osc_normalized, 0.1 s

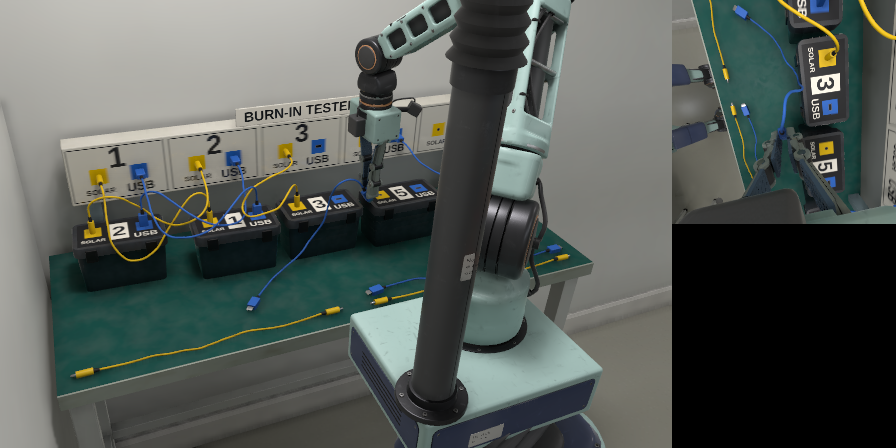R 491 -55 193, 4 -2 -100, 99 12 3, 11. Camera -530 473 795, 78 -35 -52, -39 -92 4

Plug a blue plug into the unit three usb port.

[0.070, -0.001, 0.003, 0.193, 0.024, -0.032, 1.00]
